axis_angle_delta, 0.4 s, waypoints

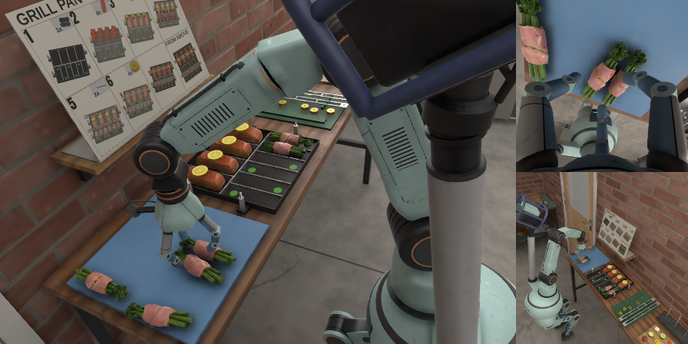R 403 131 89, 0 0 -100, -17 -99 0, 66, tips 0 -41 147, 36 21 147, -35 21 147. Base. Camera 24 550 692, 34 -71 -62, -93 -36 -10

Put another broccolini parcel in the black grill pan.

position: -0.5 -0.5 -5.2; rotation: 0.02 0.04 -1.00 3.6; gripper: 6.6; thumb: 0.0 0.0 0.0; index: 0.0 0.0 0.0; middle: 0.0 0.0 0.0
